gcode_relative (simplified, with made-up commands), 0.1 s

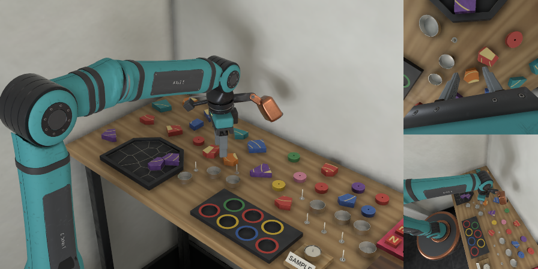R 635 4 54, 0 1 -100, 61 79 0, 53. Camera -423 -929 992, 61 58 -54, 67 -74 -3

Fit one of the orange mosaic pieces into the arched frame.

G91 G1 X2.4 Y-2.2 Z-0.1 A-0.1 B0.0 C-0.9 S53.4
